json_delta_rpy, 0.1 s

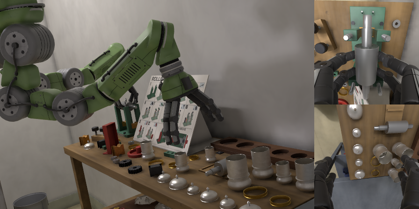R 381 -498 184, 14 -15 -98, 99 1 14, 126, tips 18 -74 147, 18 74 147, -18 74 147, -18 -74 147. L 615 376 139, -1 0 -100, 100 -1 -1, 36, tips 19 25 146, 18 -26 146, -18 -26 146, -18 25 146. Base. Camera -195 -1342 430, 49 86 -16, 84 -51 -17

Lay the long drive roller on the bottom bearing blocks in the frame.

{"left": {"position": {"x": -0.1, "y": 0.8, "z": -11.8}, "grip": 0.16}}
